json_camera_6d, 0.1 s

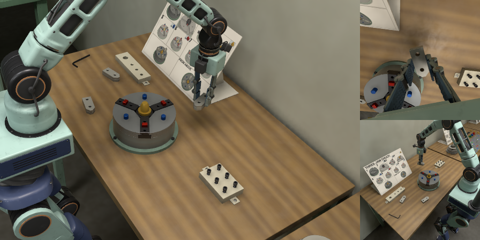R 75 -76 1479, -7 74 67, 83 42 -38, 32. Base. Camera 1049, 8 -75 -66
{"arm": {"position": [0.075, -0.076, 1.479], "rotation": [0.559, -0.527, 0.641, 0.826, 0.419, -0.377], "gripper": 0.032}, "base": [0.000, 0.000, 0.000]}

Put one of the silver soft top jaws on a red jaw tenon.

{"arm": {"position": [0.017, -0.091, 1.472], "rotation": [0.705, -0.428, 0.565, 0.705, 0.512, -0.491], "gripper": 0.018}, "base": [0.000, 0.000, 0.000]}
